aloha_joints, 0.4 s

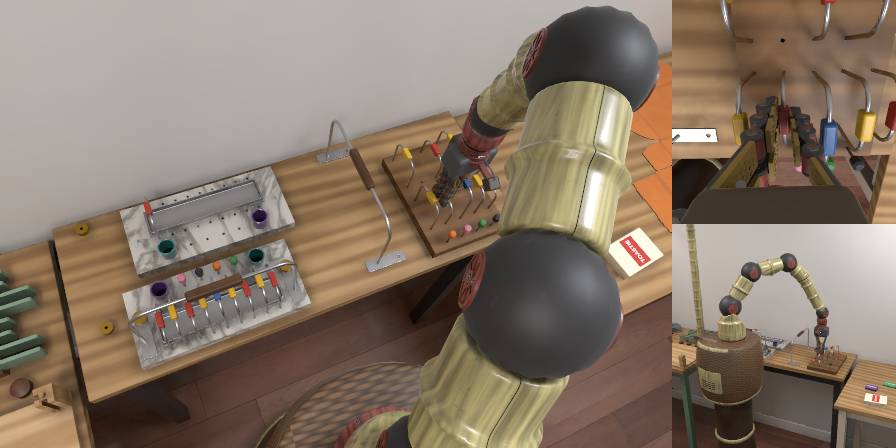R joints 36 35 34 80 0 30 -43, 521 -353 72, 0 0 -100, 12 -99 0, 11. Torso joints 412. Base. Camera 85 142 1005, 40 -22 -89, -30 -95 10
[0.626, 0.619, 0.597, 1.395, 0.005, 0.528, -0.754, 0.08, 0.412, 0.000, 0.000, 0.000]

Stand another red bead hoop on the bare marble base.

[0.625, 0.514, 0.567, 1.447, 0.006, 0.610, -0.755, 0.00, 0.412, 0.000, 0.000, 0.000]
